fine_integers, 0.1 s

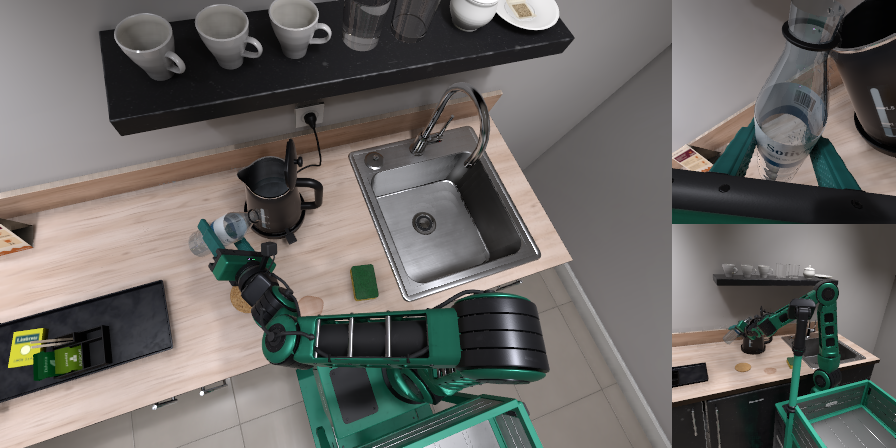R 719 348 189, 87 31 -38, -5 -71 -70, 59. Camera 376 246 970, 32 -20 -92, -31 -95 10
71875,34834,18874,-21118,5636,-12079,5934

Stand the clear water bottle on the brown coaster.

67625,34271,15981,-23257,3426,-13017,5399
